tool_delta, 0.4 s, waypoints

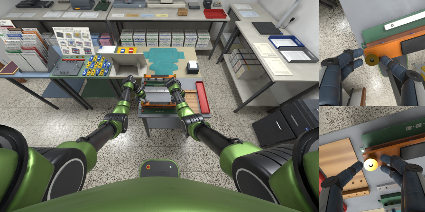R 154 839 523, -1 100 1, -99 -1 17, 34, tips 0 -27 146, 12 25 147, -12 25 147. L -149 839 524, 0 100 1, 91 1 -40, 34, tips 0 26 145, 12 -25 147, -12 -25 146. Base. Camera 961, 0 87 50, 100 0 0

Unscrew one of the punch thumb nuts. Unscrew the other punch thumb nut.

R500498499501500619499t500500500i500500500m500500500 L500500498499500619500t500500500i500499500m500500500 B500500500
